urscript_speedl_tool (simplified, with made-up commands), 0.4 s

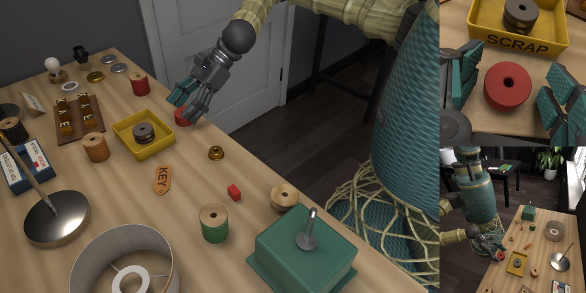R -127 503 681, -67 61 -43, -54 0 84, 71. Camera 547, -4 69 72, 100 6 0

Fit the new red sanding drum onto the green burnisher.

speedl(in_tool([-0.010, -0.001, 0.020, 0.00, 0.00, 0.00]), a=5)
rq_move(93)
